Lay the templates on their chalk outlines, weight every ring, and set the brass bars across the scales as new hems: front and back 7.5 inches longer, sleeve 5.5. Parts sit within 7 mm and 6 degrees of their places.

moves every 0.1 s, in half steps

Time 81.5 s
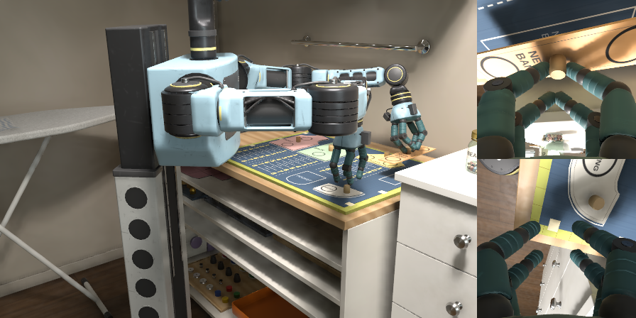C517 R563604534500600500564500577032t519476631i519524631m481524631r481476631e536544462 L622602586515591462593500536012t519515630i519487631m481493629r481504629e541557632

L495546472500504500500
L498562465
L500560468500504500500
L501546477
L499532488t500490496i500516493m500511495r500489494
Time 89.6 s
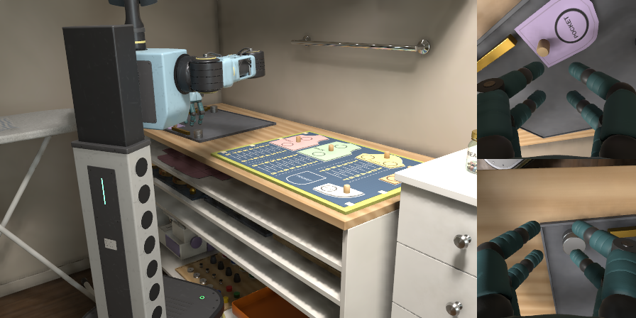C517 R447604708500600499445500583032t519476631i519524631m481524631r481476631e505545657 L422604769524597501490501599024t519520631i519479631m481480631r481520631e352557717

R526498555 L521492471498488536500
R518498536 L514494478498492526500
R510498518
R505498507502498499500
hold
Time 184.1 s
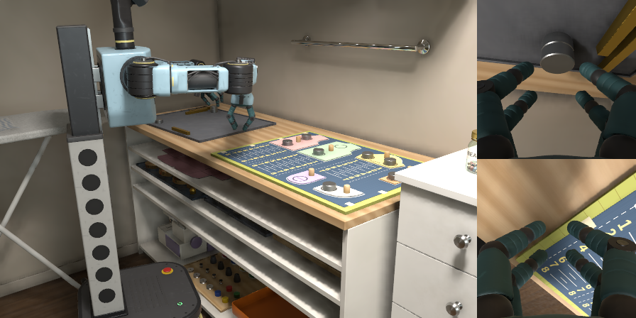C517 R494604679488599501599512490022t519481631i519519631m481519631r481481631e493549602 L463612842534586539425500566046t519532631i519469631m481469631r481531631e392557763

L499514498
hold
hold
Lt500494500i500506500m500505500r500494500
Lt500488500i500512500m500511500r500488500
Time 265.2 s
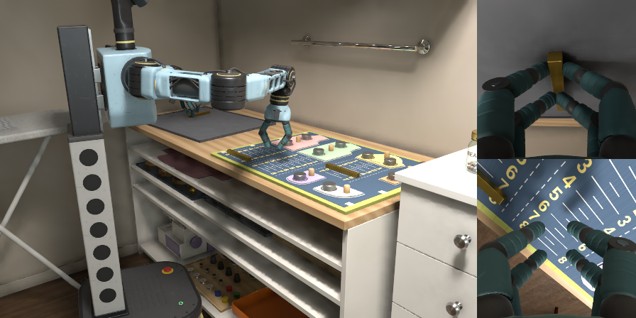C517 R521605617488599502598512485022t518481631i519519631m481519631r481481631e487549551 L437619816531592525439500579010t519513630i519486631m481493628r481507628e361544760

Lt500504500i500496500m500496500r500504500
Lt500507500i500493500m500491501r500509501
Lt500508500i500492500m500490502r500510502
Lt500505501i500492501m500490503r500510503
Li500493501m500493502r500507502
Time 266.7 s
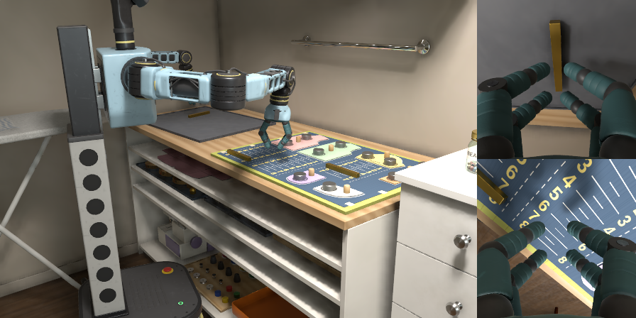C517 R521605617489599502598512485022t518481631i519519631m481519631r481481631e487549551 L440605819516598512434501575015t519516630i519485629m481486629r481513630e369545763

L526494524472488534500
L517496515479490526500
L511496505487494516500
L503496501496496508500
hold
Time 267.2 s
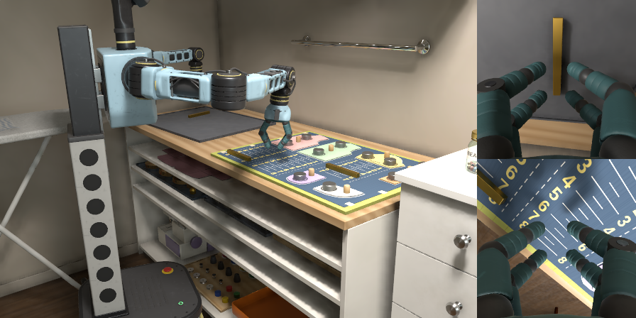C517 R521605617489599502598512485022t518481631i519519631m481519631r481481631e487549551 L443604822501600499430501571021t519519631i519481631m481481631r481519631e390549765

hold
hold
L501534497e506500501
L501566497e508514497
L499580498e514518500
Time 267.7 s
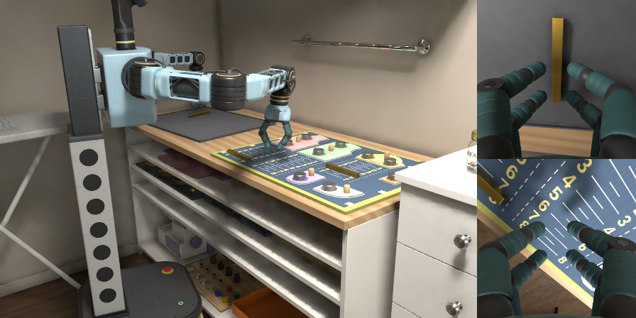C517 R521605617489599502598512485022t518481631i519519631m481519631r481481631e487549551 L443611822500600500430500571021t519519631i519481631m481481631r481519631e391549765

L499572498t500496500i500504500m500505500r500495500
L499550498
L498532497t500495500m500505500r500495500
L498516497t500495500i500504500m500505500r500495500
Lt500495500i500504500m500505500r500494500
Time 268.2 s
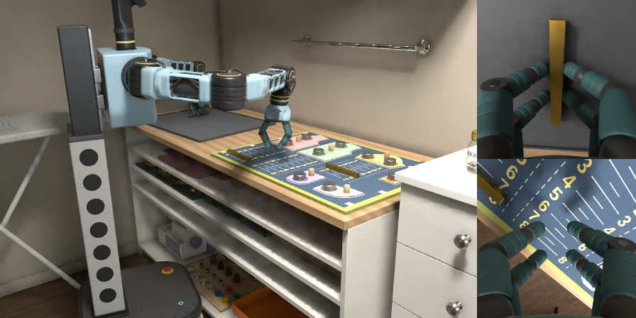C517 R521605617489599502598512485022t518481631i519519631m481519631r481481631e487549551 L443620822500600500430500571012t519514631i519485631m481486631r481514631e393552765

Lt500501500m500501500r500499500
Lt500495498i500507498m500509497r500491497
Lt500484492i500523488m500525487r500475487
L499500498t500474485i500535476m500537475r500463474
L501492497t500473483i500538472m500539471r500460470
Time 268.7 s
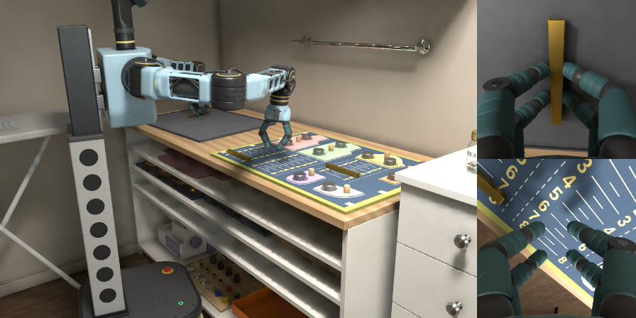C517 R521605617488599502598512485022t518481631i519519631m481519631r481481631e487549551 L443621822500600500430500571007t519511630i519488630m481488631r481512631e392553765

L501480497t500474484i500537473r500461471
L501458497t500475485
L498438494500502500500r500462472
L502424482500504500500
L508424466500508500500
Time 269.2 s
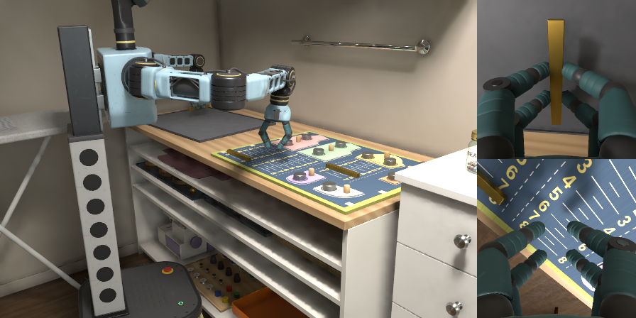C517 R521605617489599502598512485022t518481631i519519631m481519631r481481631e487549551 L443610820500600500431500572007t519511630i519488630m481488631r481511631e390550765

L521444435500516500500
L532470405500524500500
L540488378500532500500
L544496363500536500500
L546496355498538501500
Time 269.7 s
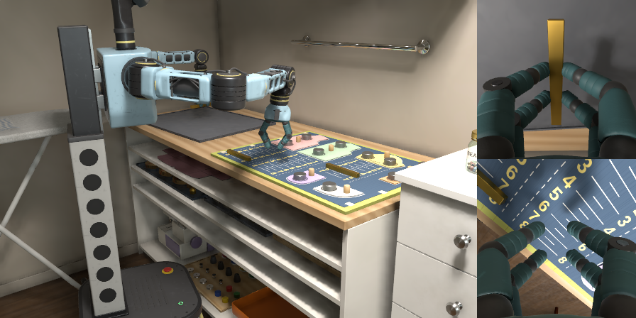C517 R521605617488599502598512485022t518481631i519519631m481519631r481481631e487549551 L451605798500600501447499585007t519511630i519488630m481488631r481511631e382548765

L549498352497538499500
L549496352497536499500
L548498354497536499500
L548498354498538501500e537502504
L548498354498538501500
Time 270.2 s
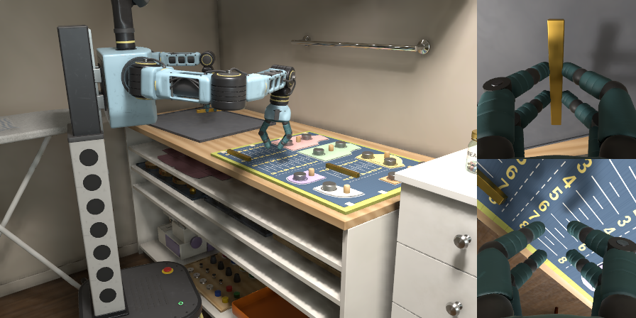C517 R521605617488599502598512485022t518481631i519519631m481519631r481481631e487549551 L462605767500600501472499596007t519511630i519488630m481488631r481511631e384548765

L548496354497538499500
L548496354497538499500
L548498351497538499500
L548498351497538499500
L548498354499538498500e597510479
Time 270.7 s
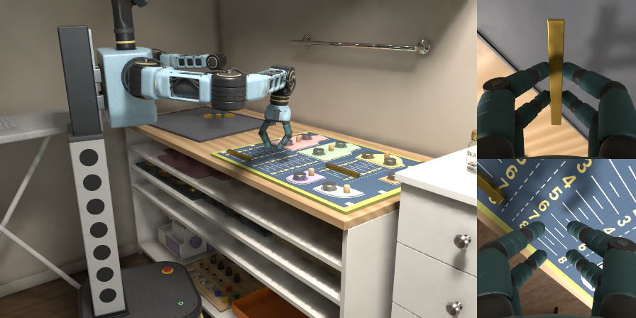C517 R521605617489599502598512485022t518481631i519519631m481519631r481481631e487549551 L472605735500600500500500600007t519511630i519488630m481488631r481511631e399551764

L549496355499536498500e608506470
L547496356500536500500
L546498355498536501500
L546496355497538499500
L546496355497538499500
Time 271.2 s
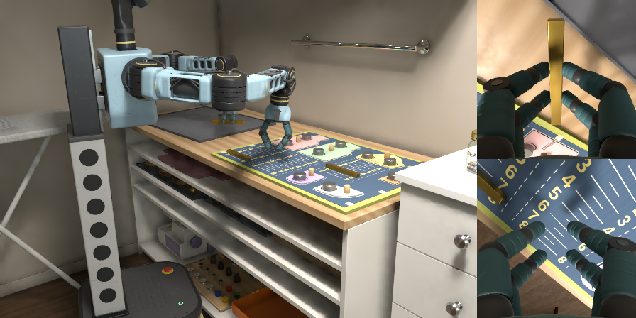C517 R521605617489599502598512485022t518481631i519519631m481519631r481481631e487550551 L483605704500600501528500596007t519511630i519488630m481488631r481511631e423553755

L547496356499538498500
L547498356499536498500t500476486i500537472e601498407
L547498356499536498500
L545496357499536498500
L543496364499536498500
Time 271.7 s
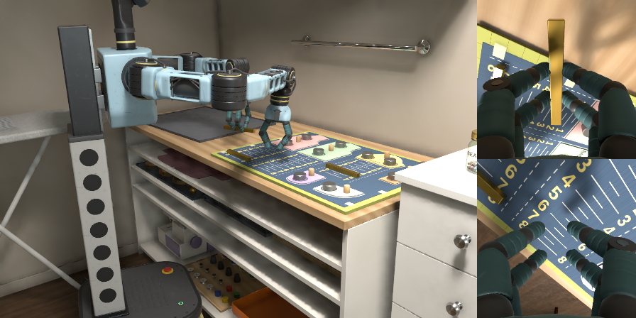C517 R521605617488599502598512485022t518481631i519519631m481519631r481481631e487549551 L494604673499600501553500585007t519511630i519488630m481488631r481511631e445553735

L539498376499532498500
L531498404499526498500
L521498435499518498500
L509498467
L502498489
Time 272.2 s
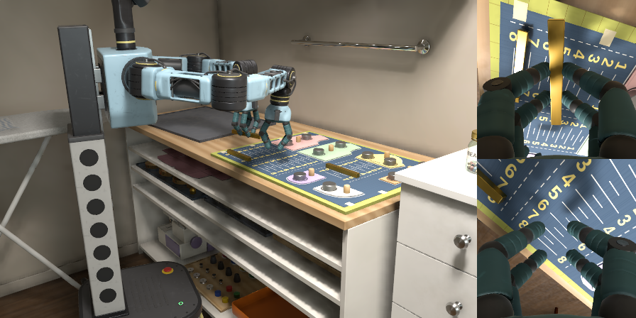C517 R521605617488599502598512485022t518481631i519519631m481519631r481481631e487549551 L499604656499600501566500575007t519511630i519488630m481488631r481511631e453552717

hold
hold
hold
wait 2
L498498504
hold
